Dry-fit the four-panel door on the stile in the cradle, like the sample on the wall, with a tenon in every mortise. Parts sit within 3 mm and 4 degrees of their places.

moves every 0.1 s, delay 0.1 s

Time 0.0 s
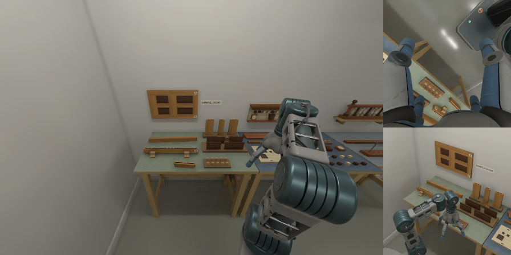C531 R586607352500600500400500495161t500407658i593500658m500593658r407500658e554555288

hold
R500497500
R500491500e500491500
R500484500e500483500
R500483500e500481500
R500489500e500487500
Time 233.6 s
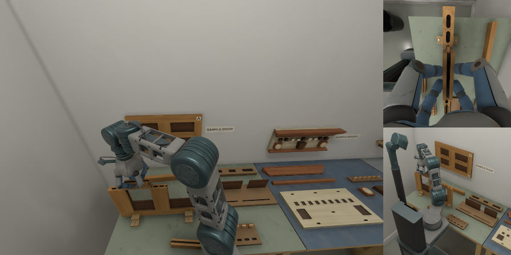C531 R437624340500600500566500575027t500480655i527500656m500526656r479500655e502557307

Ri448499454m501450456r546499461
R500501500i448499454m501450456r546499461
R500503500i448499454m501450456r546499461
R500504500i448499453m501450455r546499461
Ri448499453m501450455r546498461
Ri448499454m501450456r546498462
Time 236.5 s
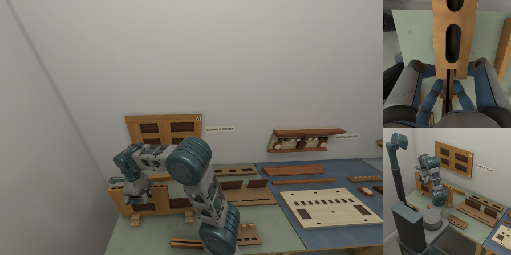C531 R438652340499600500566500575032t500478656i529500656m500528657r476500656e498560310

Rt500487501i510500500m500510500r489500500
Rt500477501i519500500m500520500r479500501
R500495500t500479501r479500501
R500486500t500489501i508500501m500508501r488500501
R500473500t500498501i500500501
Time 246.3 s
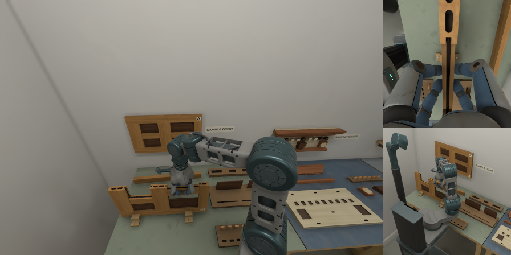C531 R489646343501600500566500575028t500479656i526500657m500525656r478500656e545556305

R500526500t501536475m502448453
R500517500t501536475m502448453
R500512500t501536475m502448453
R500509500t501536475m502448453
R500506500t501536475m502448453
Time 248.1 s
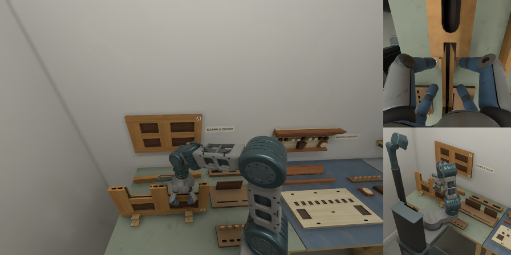C531 R489651343500600500566500575075t500453657i548500657m500547657r455500657e544556306

R501475500r501500501
R501484500
R500495500r501500500
hold
hold
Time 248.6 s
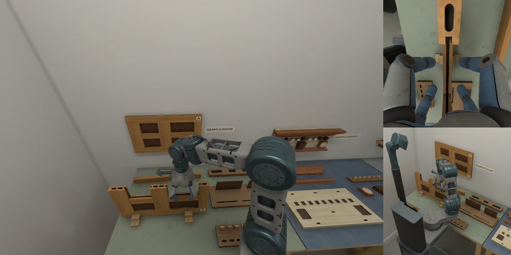C531 R489643343500600500566500575071t500455658i545500657m500545657r455500658e546556305

hold
Rt500493502i512500503m500507502r488500503
Rt500477504i539500502m500523504r466500503
Rt500466502i559500493m500539502r444500495
Rt500461498i560500484m500541499r435500480
Rt500472496m500530496r458500484
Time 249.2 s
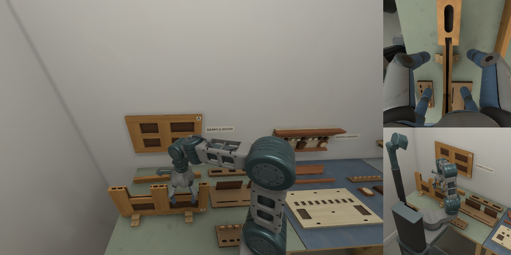C531 R489643343500600500566500575124t500428661i587500658m500571661r416500659e546556305

Ri522500488r477500487
Ri512500492r490500493
Ri509500492r493500494
R500498500t500506500m500494500r492500494
R501490500500497500500t500512500m500488500
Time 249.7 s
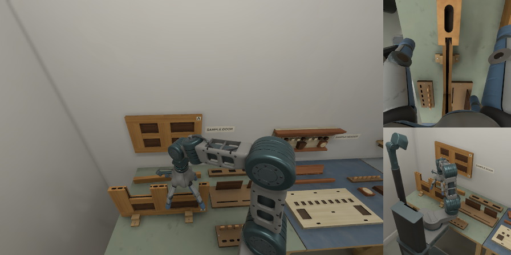C531 R489643343500600500566500575161t500407658i622500640m500593657r380500641e546556305

R503480500500494500500t500511500m500488500
R514472498500490500500t500511500m500489500
R528470497500486500500t500511500m500489500
R543482494500485500500t500511500m500489500
R551499492500486500500t500510500m500489500
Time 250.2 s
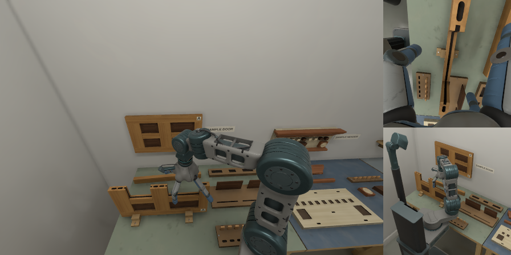C531 R497631342500600500552500586132t500425658i624500638m500576658r376500638e557554298

R552512488499487500500t500510500m500489500
R549518483499487499500t500511500m500489500
R545523478498487500500t500511500m500489500
R540528474496487500500t500511500m500489500
R537532473495487501500t500511500m500489500
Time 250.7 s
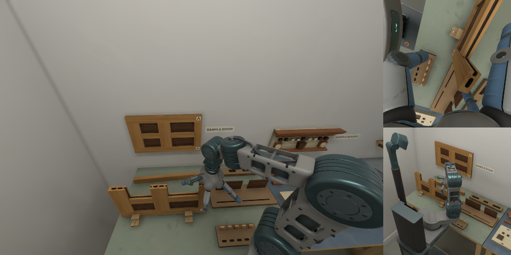C531 R523640333499600499529502596099t500442658i624500638m500560658r376500638e573554283

R533535474493487501500t500512500m500488500
R525541479491487501500t500513500m500488500
R516548487489487501500t500513499m500487499
R508551494491488500500t500513499m500487499e476502538
R503550498494489500500t500513500m500487500
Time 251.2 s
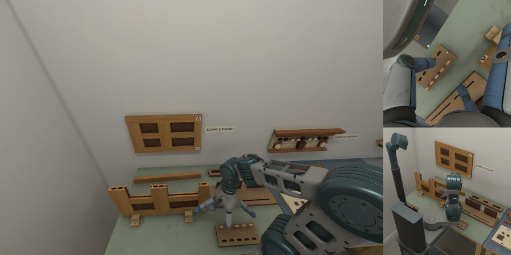C531 R537662322499599483504517598064t500460658i624500638m500543658r376500638e569554289

R501540499497493500500t500512500m500488500
R499527502500497500500t500505500m500488500
R500514501501499500500t500505500m500495500
Rm500495500
Rt500504499m500495498r501500501
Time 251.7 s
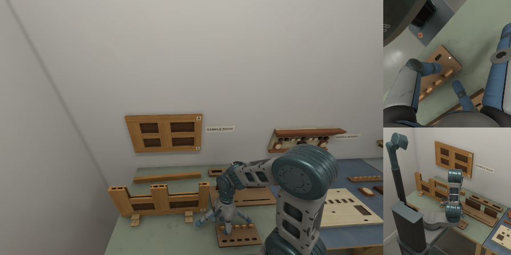C531 R537678321501598479495521598035t500473658i624500638m500528657r376500638e562557300

Rt500512495i497500502m500481492r503500503
Rt500504498i499500500m500494498r501500500
Rt500508497i497500503m500488495r503500502
R499502500t500499503i502500498m500504504r499500499
R499506500t500499503m500503504
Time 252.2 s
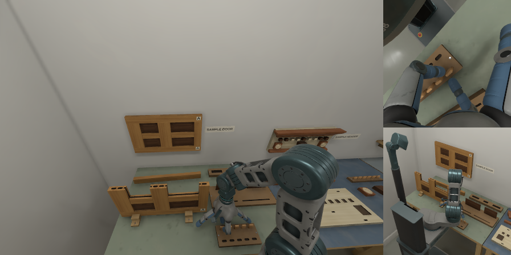C531 R537678321501598480495520598013t500483654i622500640m500515653r378500640e562557300

R499510500t500499503m500504505
R499511500t500503501m500499502r499500499e495505508
R500509500t500505500m500496500e497505505
R500507500t500505500m500495500e499504503
R500504500t500505500m500495500e500503502
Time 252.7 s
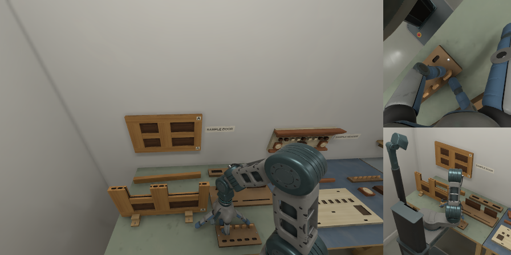C531 R537683321501598479495521598013t500485658i624500638m500516657r376500638e559559303

Rt500505500m500495500e499502498
Rt500506500m500495500
Rt500507496i499500501m500489494r501500501
Rt500521485i497500503m500467476r505500504
Rt500533472i494500506m500452453r507500506
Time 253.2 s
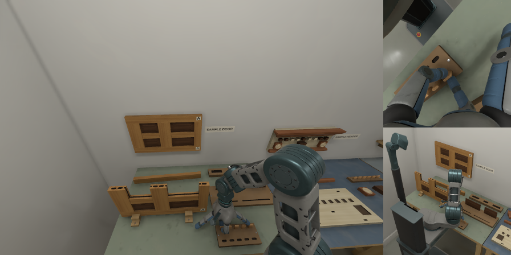C531 R537683321501598480495520598004t500490658i624500638m500513658r377500639e559559303

Rt500536468i493500506m500450446
Rt500535470i492500506r507500505
R500496499i493500506r507500505
R500488498i493500505r507500505
R500478498i493500505r507500505
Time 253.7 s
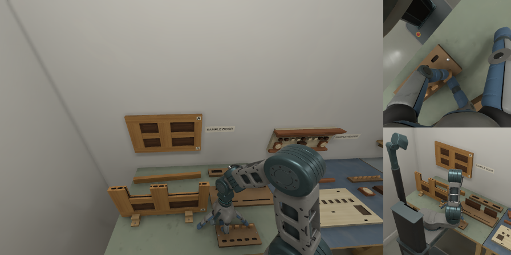C531 R537682322501598480495520598001t500492656i614500647m500511657r386500646e561558301

R500469499500500500500i494500504r507500505
R495463499501500500500t500533472i494500504r507500504
R487458496502500500500r507500504
R475460491503500500500r508500504
R463469486505500500500r507500504
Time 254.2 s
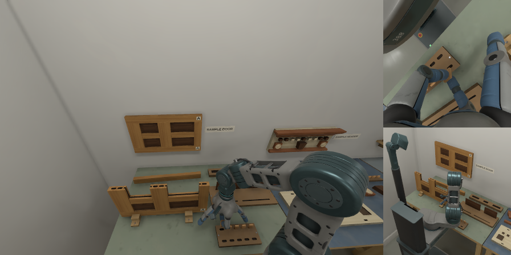C531 R533664320501598483495517598000t500492655i606500652m500511657r396500652e569554287

R454476485505500500500
R451479487505500500500
R451480493504500501500
R450480499504499501500
R450480505504499501500
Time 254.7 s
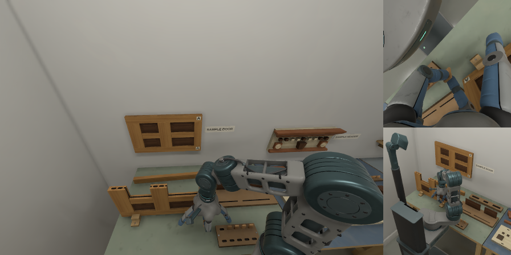C531 R509651315501600492495508600000t500492655i605500653m500511657r402500656e564554291

R451480509503500500500
R452480511503500500500t500533473m500450445r501500500
R451480512503500501500
R451480512503500501500
R452480512
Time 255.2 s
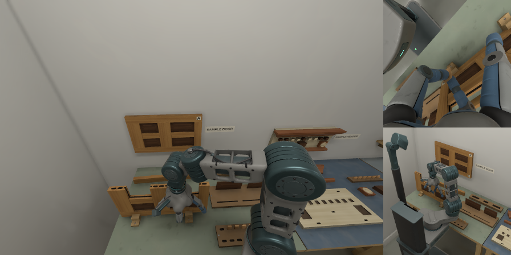C531 R482640320500600498495502600000t500492655i605500653m500511657r403500656e546555300

R451481512502500501500
R451481513
R452480512
R452480512e456514513
R451481512
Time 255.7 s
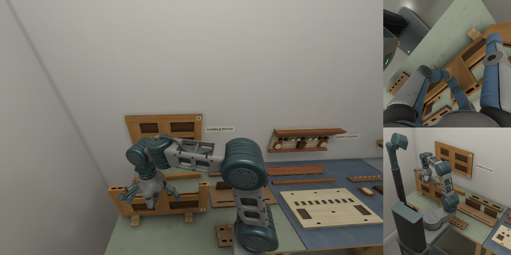C531 R456629327500600500495500600000t500492655i605500653m500511657r403500656e523560308

R452481513
R451480513
R451481512
R451481511
R451480512t500532474m500450444
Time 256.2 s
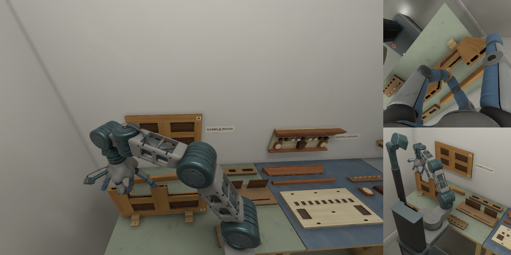C531 R430618334500600500495500600000t500492655i605500653m500511657r403500656e494568313

R456488513
R464503510
R477514506
R490519504
R499516502
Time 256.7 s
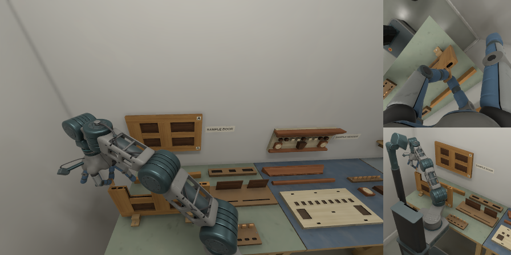C531 R412618338500600500495500600000t500492655i605500653m500511657r403500656e476576315

hold
hold
R500500500500500500500
Rm500450443
R500501501
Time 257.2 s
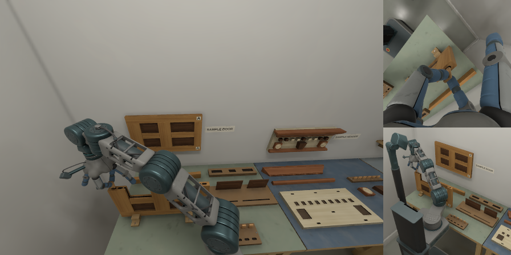C531 R411621339500600500495500600000t500492655i605500653m500511657r403500656e477576315

R500503501
R500505502
R501507501501500500500
R500508499502500500500
R500508499502500500500
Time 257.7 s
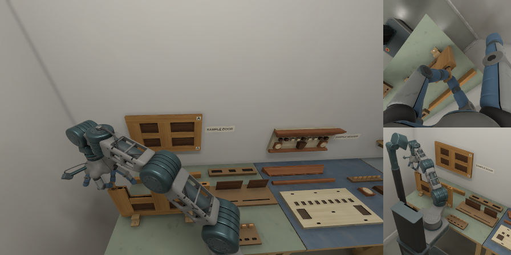C531 R411624339500600501495499600000t500492655i605500653m500511657r403500656e478576316

R501510499
R501512499
R501515499500500499500t500531475m500449442
R500518500
R500520501
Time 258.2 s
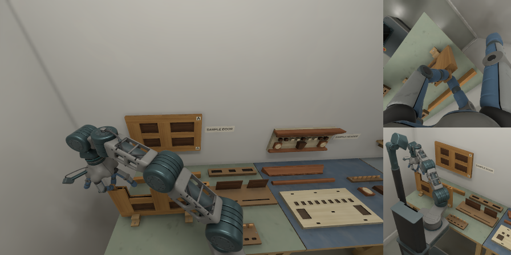C531 R411627339500600503495497600000t500492655i605500653m500511657r403500656e478580318

R501519500
R501519499t500534471m500451448
hold
hold
R500510500t500527480m500459464
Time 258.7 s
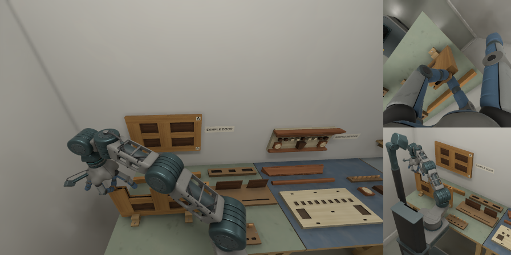C531 R411629339499600504495496600000t500492655i605500653m500511656r403500656e478582319

R500502500t500510494m500484490
R500501500t500499500m500501500
Rt500496500m500503500
Rt500495500m500504499
R500499500t500486501i509500494m500511499r487500493
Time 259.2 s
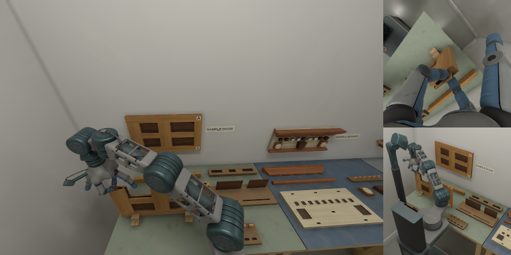C531 R411628338501600503495497600007t500489655i605500653m500515657r403500656e478580318

R500491500499500501500t500487502i514500490m500511500r485500492e500484496
R500482500498500501500m500507501r481500489e500475488
R502473499498500500500i510500492r484500489e497479485
R506471496t500499501i506500495r488500490
R521485490i505500495
